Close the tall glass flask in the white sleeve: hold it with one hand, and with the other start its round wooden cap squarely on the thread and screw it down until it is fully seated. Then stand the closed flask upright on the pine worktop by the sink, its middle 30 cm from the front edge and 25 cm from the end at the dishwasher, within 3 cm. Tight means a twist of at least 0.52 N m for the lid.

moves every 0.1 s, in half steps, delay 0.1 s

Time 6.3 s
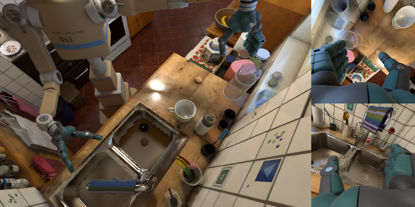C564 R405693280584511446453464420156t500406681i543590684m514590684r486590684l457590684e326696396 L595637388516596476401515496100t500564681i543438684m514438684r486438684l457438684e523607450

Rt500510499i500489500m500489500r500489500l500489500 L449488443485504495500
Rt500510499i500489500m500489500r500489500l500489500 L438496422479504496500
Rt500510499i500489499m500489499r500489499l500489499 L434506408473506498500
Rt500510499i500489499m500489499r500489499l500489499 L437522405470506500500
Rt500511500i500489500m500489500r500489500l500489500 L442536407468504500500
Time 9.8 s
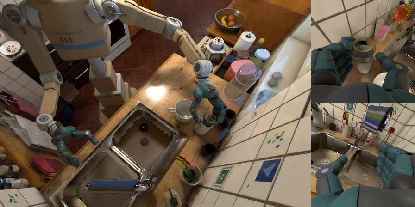C564 R405693279583511446453464420099t500436681i543561684m514561684r486561684l457561684e326697396 L562688318509550414401501490073t500553681i543453684m514453684r486453684l457453684e520653452

L499496503t500489500i500505500m500505500r500505500l500505500
Lt500499500i500504500m500501500r500504500l500504500
Lt500492498i500503499m500503499r500503499l500503499
Lt500482495i500508498m500508498r500508498l500508498
Lt500474494i500510498m500510498r500510498l500510498
Lt500476494m500510498r500510498
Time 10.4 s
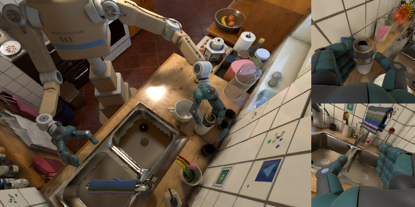C564 R405693280584511446453464420099t500436681i543561684m514561684r486561684l457561684e326697396 L562688317510550414401501489060t500546680i543460683m514460683r486460683l457460683e519654450

Li500511498m500511498r500511498l500511498
hold
Lt500478495i500510498l500510498
Lt500479495
hold
L497492503m500510498r500510498
L495486504
L495474504
L491460499497502499500
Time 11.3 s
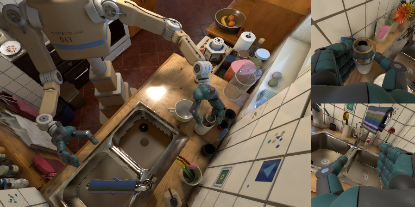C564 R405693280584511446453464420099t500436681i543561684m514561684r486561684l457561684e326697396 L563688317510550414401501489059t500545680i543460683m514460683r486460683l457460683e519654450

L474450489496506500500
L456444477494508500500
L430446462492512501500
L410452448490518502500
L393462444487522501500
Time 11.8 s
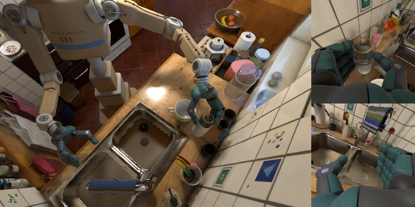C564 R405693280584511446453464420099t500436681i543561684m514561684r486561684l457561684e326697396 L554677312504546412400500495059t500545680i543460683m514460683r486460683l457460683e520651448

L386470449486522502500
L380478456486522503500
L376486462488524503500
L376494467488524503500
L373502470488524503500
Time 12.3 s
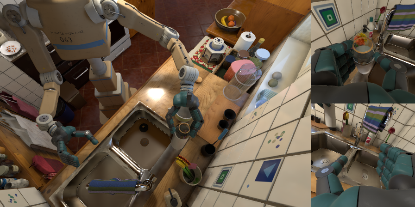C564 R405693280584511446453464420099t500436681i543561684m514561684r486561684l457561684e327697396 L523671297484536408401498516059t500545680i543460683m514460683r486460683l457460683e515661439

L374508472488524503500
L373510474490524502500
L374512476491524504500
L372514477491524504500
L374516476493524503500
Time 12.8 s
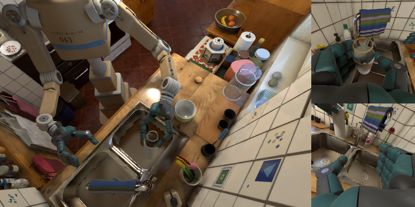C564 R405693280584511446453464420099t500436681i543561684m514561684r486561684l457561684e327697396 L488674289463526411407499538059t500545680i543460683m514460683r486460683l457460683e502675429

L371514475493524505500
L373512474493524505500
L374510472495522504500
L378504470496522506500
L386500469496520506500
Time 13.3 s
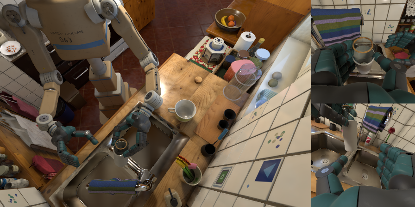C564 R405693280583511446453464420099t500436681i543561684m514561684r486561684l457561684e327697396 L453679281444519419418499557059t500545680i543460683m514460683r486460683l457460683e483685415

L405496474498516505500
L431494481499512503500
L467494492498506501500
L490494502
hold
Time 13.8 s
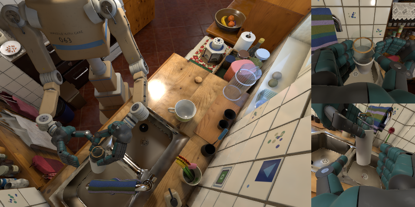C564 R405693279584511446453464420099t500436681i543561684m514561684r486561684l457561684e327697396 L430679274433514427426498568059t500545680i543460683m514460683r486460683l457460683e470685404

L502496506501500502500
L499496503
hold
hold
Lt500480496
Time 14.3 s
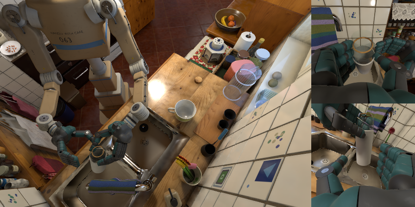C564 R405693280584511446453464420099t500436681i543561684m514561684r486561684l457561684e327697396 L431679274433514427426497568059t500545680i543460683m514460683r486460683l457460683e470685404

R501496502t500505500i500494500m500494500r500494500l500494500 L498494505
R506496500t500510500i500489500m500489500r500489500l500489500
R520498490t500506500i500498500m500498500r500498500l500498500
R538502476502500499500t500501500i500499500m500499500r500499500l500499500
R551502466t500504500i500496500m500496500r500496500l500496500
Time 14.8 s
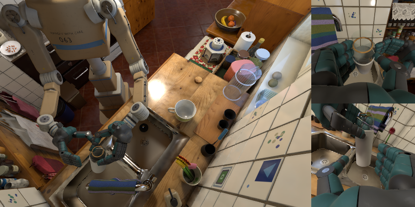C564 R407694278584511446453464420087t500442681i543554684m514554684r486554684l457554684e328695395 L431679274433514427426497568059t500545680i543460683m514460683r486460683l457460683e470686404

R557502464t500505500i500497500m500497500r500497500l500497500
R550502469503502501500t500516499i500493500m500493500r500493500l500493500
R535498479t500503500i500498500m500498500r500498500l500498500
R516496491t500507500i500495500m500495500r500495500l500495500
Rt500497500i500500499m500500499r500500499l500500499
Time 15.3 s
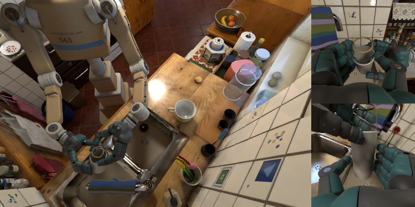C564 R421695268584511446453465419075t500450680i543550684m514550684r486550684l457550684e336685384 L431679274433514427426497568059t500545680i543460683m514460683r486460683l457460683e470686404

R496494506500500500500t500497500i500501500m500501500r500501500l500501500
Ri500501500m500501500r500501500l500501500
hold
R499494507t500506500i500494500m500494500r500494500l500494500
Rt500512500i500488500m500488500r500488500l500488500
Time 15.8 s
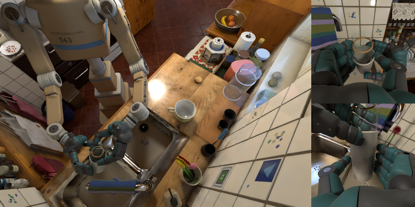C564 R422695267584512446453465419077t500448680i543550683m514550683r486550683l457550683e337684383 L431679274433514427426497568059t500545680i543460683m514460683r486460683l457460683e470686404

Ri500488500m500488500r500488500l500488500
R497494508t500506499i500498500m500498500r500498500l500498500
Rt500514497i500497499m500497499r500497499l500497499
Rt500524494i500493498m500493498r500493498l500493498
Rt500525494i500490498m500490498r500490498l500490498
Rt500526494i500488498m500488498r500488498l500488498
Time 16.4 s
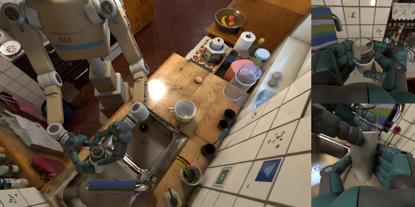C564 R422695268583512446453465419061t500456680i543543683m514543683r486543683l457543683e337684383 L431679274433514427426497568059t500545680i543460683m514460683r486460683l457460683e470686404

Rt500525494
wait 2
Lt500490499i500505499m500505499r500505499l500505499
Lt500499500i500499500m500499500r500499500l500499500
Lt500501500
Lt500501500i500498500m500498500r500498500l500498500
Lt500502500i500498500m500498500r500498500l500498500
L497496503t500502500i500497500m500497500r500497500l500497500
Lt500503500i500497500m500496500r500497500l500497500
Lt500503500m500497500
hold
Lt500501500i500498500m500498500r500498500l500498500
L499496507t500499500
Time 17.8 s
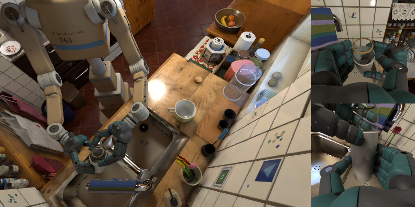C564 R422696268583512446453465419061t500456680i543542683m514542683r486542683l457542683e337684383 L431679274433514427426497568068t500550680i543456683m514456683r486456683l457456683e470686404

L503494512t500499500
L516488524t500505500i500494500m500494500r500494500l500494500
L535480542t500507500i500492500m500492500r500492500l500492500
L550478558504500498500
L560480568510500498500
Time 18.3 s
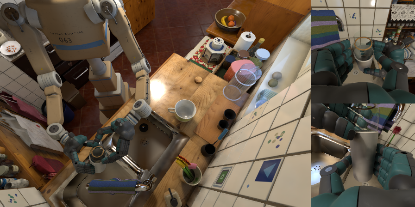C564 R422696268584512446453465419061t500456680i543542683m514542683r486542683l457542683e337684383 L435677278433514427426497567076t500552680i543450683m514450683r486450683l457450683e474686408

L572482574520500501500
L581488581530498500500
L586494584538496497500t500495500i500505500m500505500r500505500l500505500
L591498584542494498500
L593498585544492497500i500505500m500505500r500505500l500505500
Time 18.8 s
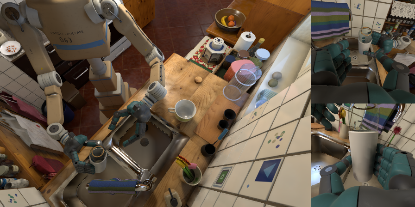C564 R422696268584512446453465419061t500456680i543542683m514542683r486542683l457542683e337684383 L456675299435531431424483563083t500556680i543447683m514447683r486447683l457447683e496680424

L593500585543490495500i500501500m500501500r500501500l500501500
L594500587543488493500t500491500i500504500m500504500r500504500l500504500
L594502587543486493500t500498500i500501500m500501500r500501500l500501500
L595504589541484494500t500492500i500504500m500504500r500504500l500504500
L596506591540482492500t500501500i500501500m500501500r500501500l500501500
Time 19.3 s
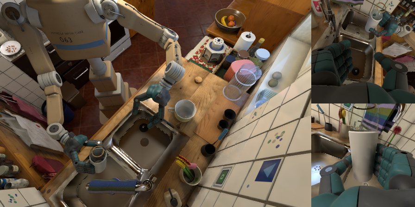C564 R422696268584512446453465419061t500456680i543542683m514542683r486542683l457542683e337684383 L483677322444560443417464544070t500549680i543453683m514453683r486453683l457453683e516659440

L596508591539482490500
L595508589537480489500
L596510591535478490500
L594512591534476488500
L592514592533476486500
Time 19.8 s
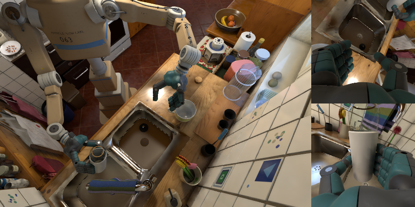C564 R422696268584512446453465419061t500456680i543542683m514542683r486542683l457542683e337684383 L509681345459582459409461514069t500549680i543454683m514454683r486454683l457454683e524636455

L593516594531476487500
L593518594529474486500
L591522595528472484500
L589522595526472485500
L587524596525472483500
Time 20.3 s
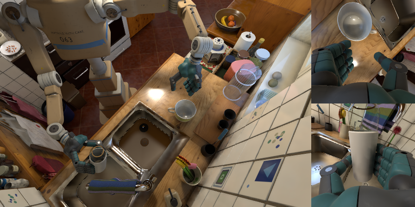C564 R422696268584512446453465419061t500456680i543542683m514542683r486542683l457542683e337683382 L535688369477595477406473481069t500549680i543454683m514454683r486454683l457454683e525617464

L584526595525474481500
L583530596523472482500
L582532594519472483500
L577532592518474482500
L562528578515478483500
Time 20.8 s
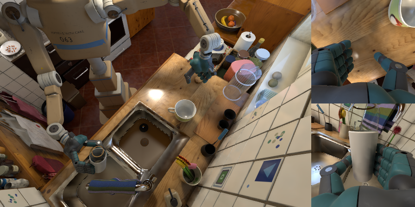C564 R422696268584512446453465419061t500456680i543542683m514542683r486542683l457542683e337683382 L560698392495600494412493453069t500549680i543454683m514454683r486454683l457454683e523610467

L544520560510484487500
L522510538507490491500
L505500522
L496494510
hold
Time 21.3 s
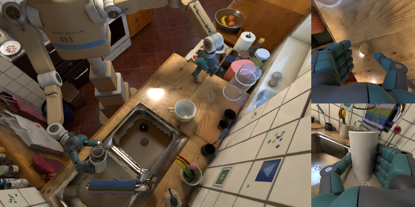C564 R422696268584512446453465419061t500456680i543542683m514542683r486542683l457542683e336683382 L572704404505600503419505442069t500549680i543454683m514454683r486454683l457454683e524614469

hold
L493498509
L493504509
L493520509
L493534509
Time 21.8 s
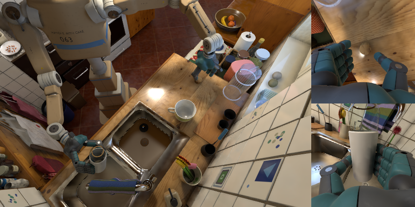C564 R422695268584512446453465419061t500456680i543542683m514542683r486542683l457542683e337683382 L572705404505600503419506442069t500549680i543454683m514454683r486454683l457454683e524615470

L490546508
L492548507t500497500i500503500m500503500r500503500l500503500
L492542507t500492500i500508500m500508500r500508500l500508500
L492532507t500488500i500512500m500512500r500512500l500512500
L493514505t500488500i500512500m500512500r500512500l500512500
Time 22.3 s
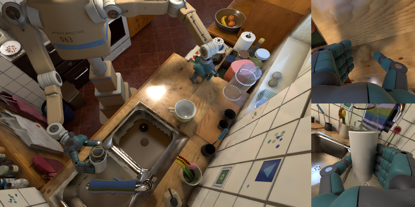C564 R422696268583512446453465419061t500456680i543542683m514542683r486542683l457542683e337683382 L571718405505600503419506442065t500547680i543456684m514456684r486456684l457456684e524630471

Lt500488500i500512500m500512500r500512500l500512500
Lt500489500i500505500m500505500r500505500l500505500
Lt500500501i500505500m500501500r500505500l500505500
Lt500496499i500501499m500501499r500501499l500501499
Lt500487496i500506498m500506498r500506498l500506498
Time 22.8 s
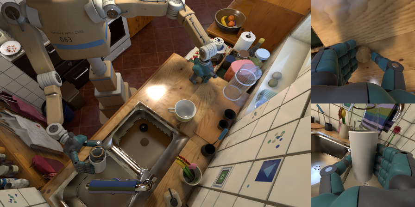C564 R421695268584512446453465419061t500456680i543542683m514542683r486542683l457542683e337683382 L570720404504600502419505442043t500538680i543469684m514469684r486469684l457469684e524632471

Lt500476492i500509497m500509497r500509497l500509497
Lt500475492i500510497m500509497r500510497l500510497
Lm500510498
hold
hold
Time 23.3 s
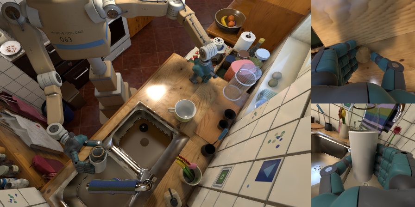C564 R422695268584512446453465419061t500456680i543542683m514542683r486542683l457542683e337683382 L570720404504600503419505442040t500536679i543470683m514470683r486470683l457470683e524632471

L499494509
L499490507
L496480506
L492466501498498501500
L478450489495496504500
L466440475492496507500
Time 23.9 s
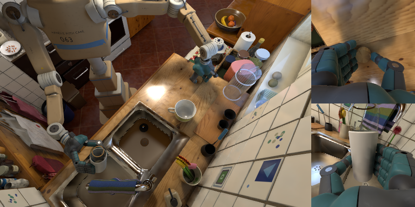C564 R422695268584512446453465419061t500456680i543542683m514542683r486542683l457542683e337683382 L571718404504600502419505442040t500536679i543470683m514470683r486470683l457470683e524628471

L449434454489492511500
L436432438487490516500
L428432426487488516500
L426436420485488517500
R498494505 L425440416488488518500
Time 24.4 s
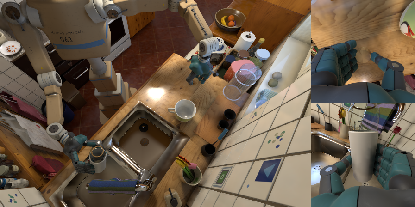C564 R422696268584512446453465419061t500456680i543542683m514542683r486542683l457542683e336683382 L557702388493600493424491435040t500536679i543470683m514470683r486470683l457470683e524619467

L424442415488490518500
L425448412489490515500
L424450410490490513500
L421452407490490513500
L421454407492490512500
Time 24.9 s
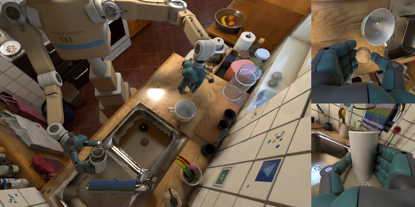C564 R422696268583512446453465419061t500456680i543542683m514542683r486542683l457542683e337683383 L537687363481597483434474429040t500536679i543470683m514470683r486470683l457470683e524632454

L421458407495490513500
L420458405494490511500
L418460406493490509500
L417460409495490509500
L415462409497492508500
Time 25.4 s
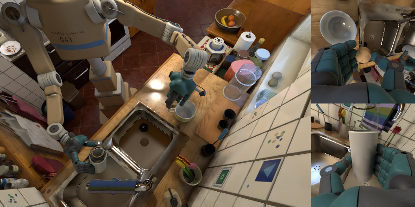C564 R422696268583512446453465419061t500456680i543542683m514542683r486542683l457542683e337684383 L515676336472593476444464425040t500536679i543470683m514470683r486470683l457470683e517646428

L414462412499492507500
L410462414500492504500
L409464416500492504500
L406464418502492504500
L403464421501490502500
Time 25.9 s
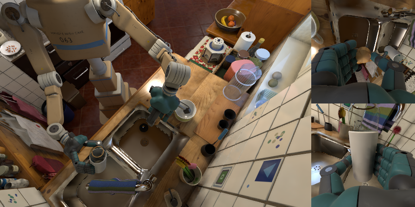C564 R422696268583512446453465419061t500456680i543542683m514542683r486542683l457542683e337684383 L492667311468591474453461421040t500536679i543470683m514470683r486470683l457470683e499647399

L399462427502490499500
L397462432504492498500
L392462438504492498500
L388464444506492498500
L388464453507492495500
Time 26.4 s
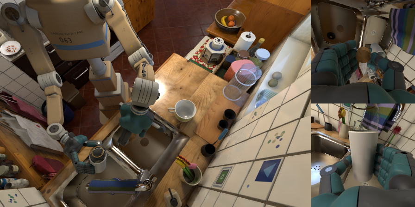C564 R422696267583512446453465419061t500456680i543542683m514542683r486542683l457542683e337684383 L464658289469592476459465416040t500536679i543470683m514470683r486470683l457470683e475638378

L392464462507492495500
L411468478505494496500
L433476491505496496500r500511497
L466488501
L490494506
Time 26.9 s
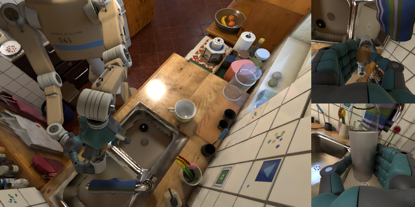C564 R421696268583512446453465419061t500456680i543542683m514542683r486542683l457542683e337684383 L438650279474595482463473411040t500536679i543470683m514470683r486470683l457470683e454622368

L499498507
hold
hold
L494498507
L492502507
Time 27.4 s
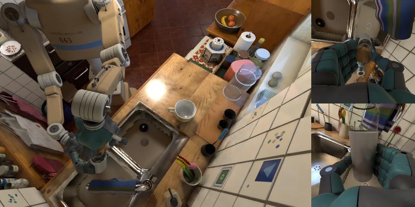C564 R422696268583512446453465419061t500456680i543542683m514542683r486542683l457542683e337684383 L438650279475595482463473411040t500536679i543470683m514470683r486470683l457470683e453621368

R497492508 L489510505500500500500
L486516502
L486518502503500501500
L486520503
L488518503
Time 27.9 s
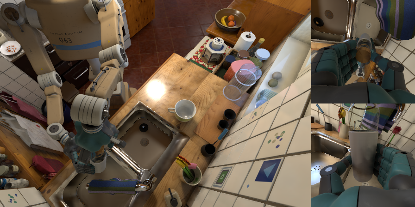C564 R422696268583512446453465419061t500456680i543542683m514542683r486542683l457542683e337684383 L435653278474595483463474411040t500536679i543470683m514470683r486470683l457470683e451621367

L489520505
L490520506
L490520506
L490518506
L488514507498504501500
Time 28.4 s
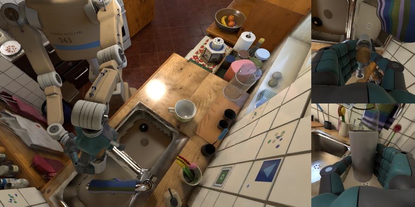C564 R421698267583513446453465419061t500456680i543542683m514542683r486542683l457542683e337684383 L434657276475595483463474411040t500536679i543470683m514470683r486470683l457470683e449622367

L489514509494520496500
R506474510 L489512511488540492500
L491512510481562486500
L497502508475578482500
L495500509474588478500
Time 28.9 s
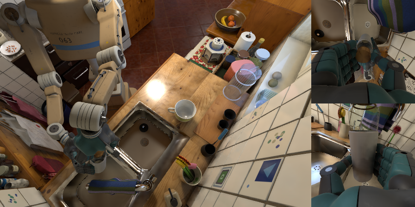C564 R422696267583512446452465419061t500456680i543542683m514542683r486542683l457542683e337684383 L433659276477596483437471428040t500536679i543470683m514470683r486470683l457470683e449624367

L494500511470598475500
L493498509470600475500
L495498509472600475500
L494500507472600475500
L496500506472602473500
